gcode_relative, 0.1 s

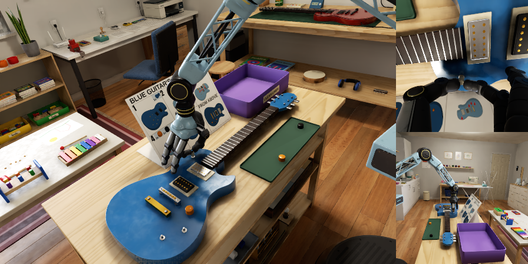R 667 432 67, 4 0 -100, -2 100 0, 5, tips 0 -16 157, 30 102 172, 0 13 159, -30 103 173. Camera -12 812 698, 70 -43 -57, -59 -80 -12

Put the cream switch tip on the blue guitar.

G91 G1 X0.0 Y0.0 Z0.0 A0.0 B0.0 C0.0 S8.9
M100 (middle) 0.0 1.5 -0.6
